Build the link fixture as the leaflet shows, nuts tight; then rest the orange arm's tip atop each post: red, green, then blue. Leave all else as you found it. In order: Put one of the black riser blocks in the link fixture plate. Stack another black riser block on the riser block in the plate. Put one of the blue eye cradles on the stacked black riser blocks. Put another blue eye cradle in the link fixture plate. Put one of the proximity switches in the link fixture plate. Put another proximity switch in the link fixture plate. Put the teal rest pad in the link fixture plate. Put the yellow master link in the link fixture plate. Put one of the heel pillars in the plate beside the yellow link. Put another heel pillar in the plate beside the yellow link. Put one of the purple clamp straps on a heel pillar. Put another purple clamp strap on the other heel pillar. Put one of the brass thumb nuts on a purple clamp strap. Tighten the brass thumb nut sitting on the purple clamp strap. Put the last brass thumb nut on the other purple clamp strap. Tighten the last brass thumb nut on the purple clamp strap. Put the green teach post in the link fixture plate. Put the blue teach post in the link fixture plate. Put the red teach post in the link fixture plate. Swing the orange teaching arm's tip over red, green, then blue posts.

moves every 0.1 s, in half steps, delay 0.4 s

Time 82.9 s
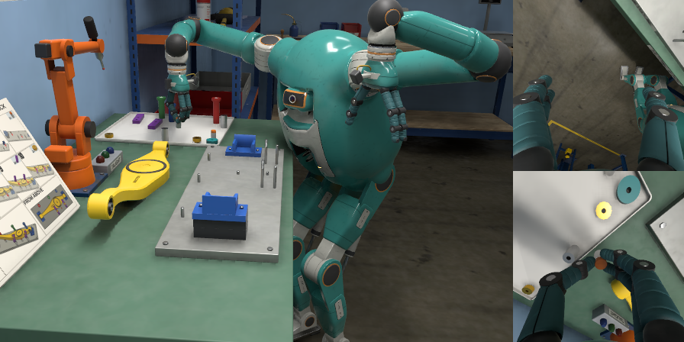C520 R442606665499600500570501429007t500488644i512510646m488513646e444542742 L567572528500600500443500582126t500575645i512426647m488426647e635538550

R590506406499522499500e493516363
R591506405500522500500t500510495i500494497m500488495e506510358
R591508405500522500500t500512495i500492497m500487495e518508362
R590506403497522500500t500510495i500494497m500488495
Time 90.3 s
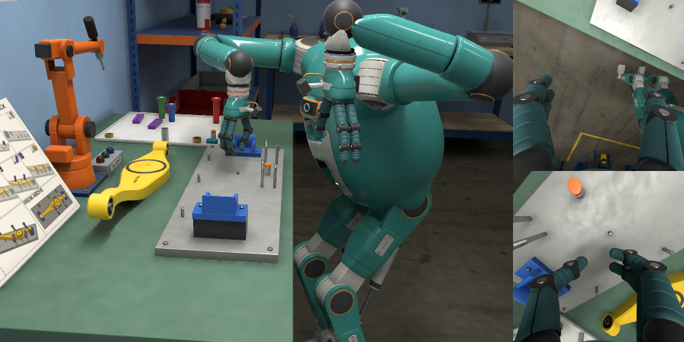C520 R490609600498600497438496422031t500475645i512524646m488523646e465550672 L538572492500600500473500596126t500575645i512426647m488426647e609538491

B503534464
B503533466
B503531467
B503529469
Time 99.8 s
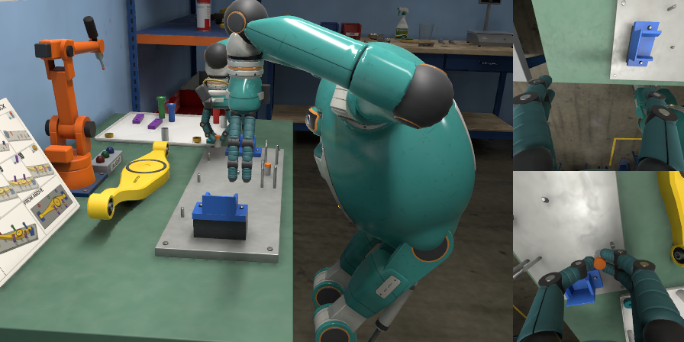C520 R476606615500600500402500522008t500487644i512510646m488512646e501547685 L497572468500600500508500600126t500575645i512426647m488426647e563538442

R519504368499458499500t500513494i500489496m500490496
R519506368499458499500e492502373
R520506367499458501500e503498370
R520504369497458503500e514502372
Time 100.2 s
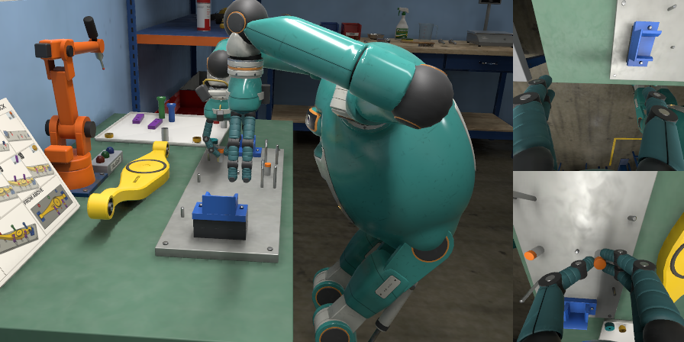C520 R480607585500600500401500489008t500487644i512511646m488512646e489549659 L497572468500600500508500600126t500575645i512426647m488426647e563538442

R519510379499460501500e523510384
R515514392497466500500e529508398
R511518428497478500500
R505514463499488501500
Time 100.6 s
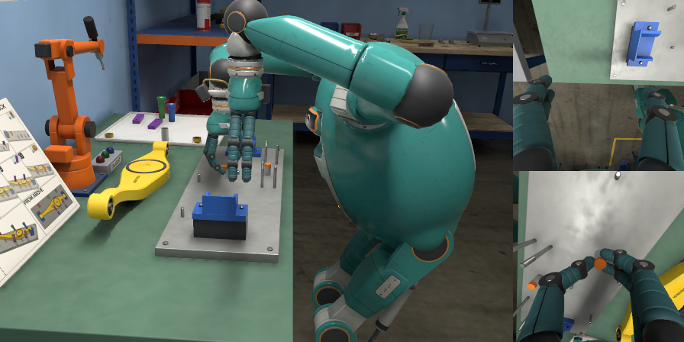C520 R484609555500600501410501457007t500487644i512510646m488512646e486550630 L497572467500600500508500600126t500575645i512426647m488426647e563538442

R498510487
hold
R500500500
hold
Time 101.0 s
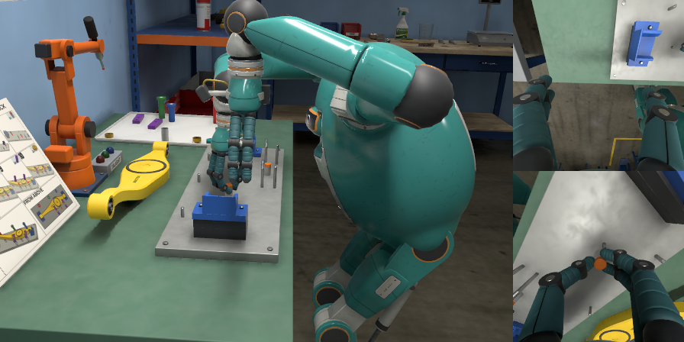C520 R488612532500600501423501436007t500487644i512510646m488512646e492552607 L497572467500600500508500600126t500575645i512426647m488426647e563538442

hold
hold
R499502501499500501500
R500504500496500501500
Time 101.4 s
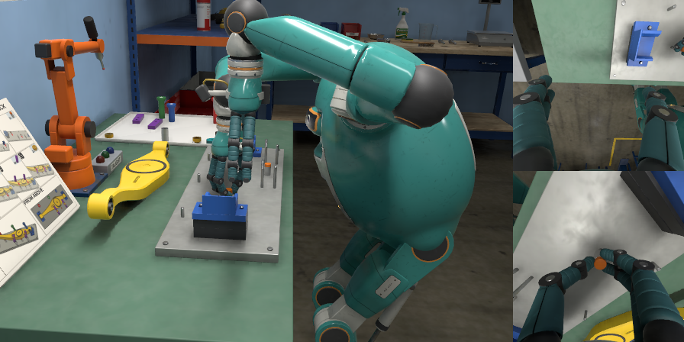C520 R488613531500600500424500435007t500487644i512510646m488512646e492553605 L497572467500600500508500600126t500575645i512426647m488426647e563538442

R499506499494500503500
R499506499494500503500
R500508500
R500510500499500501500
R500510500
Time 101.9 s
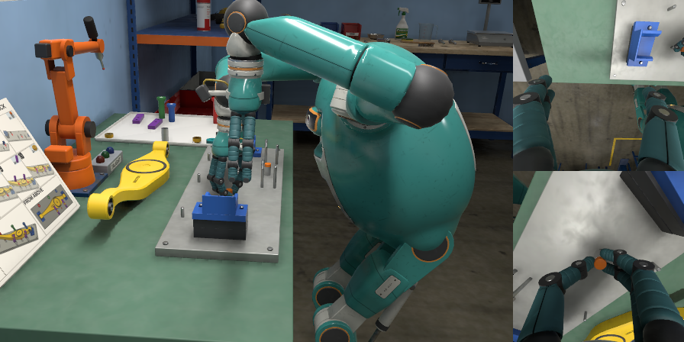C520 R488613531499600499424499435007t500487644i512510646m488512646e492553606 L497572467500600501508499600126t500575645i512426647m488426647e563538442

R500510500
R500512500
R500512500
R500508500
